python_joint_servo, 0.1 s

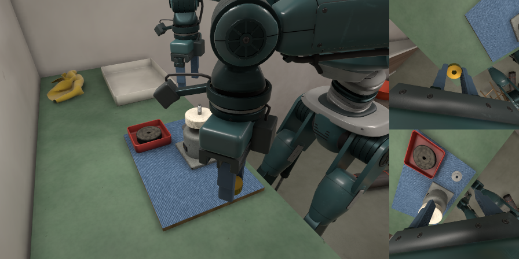R joints 103 39 -95 105 -79 90 -70, 435 -142 185, -1 1 -100, -70 -71 0, 90. L joints 117 38 -120 74 -66 85 158, 552 277 217, 0 -1 -100, -78 -63 1, 29. Torso joints 401. Base. Camera 703 500 489, -33 -76 -56, -91 42 -3
right.servo_j([1.791, 0.683, -1.664, 1.841, -1.381, 1.570, -1.217])
right.gripper.move(0.090)
left.servo_j([2.042, 0.668, -2.087, 1.285, -1.151, 1.480, 2.753])
left.gripper.move(0.029)
torso.move(0.401)
base.move(0.000, 0.000, 0.000)

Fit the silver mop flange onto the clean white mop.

right.servo_j([1.742, 0.735, -1.736, 1.880, -1.450, 1.490, -1.239])
left.servo_j([2.043, 0.667, -2.087, 1.284, -1.151, 1.481, 2.752])
left.gripper.move(0.001)
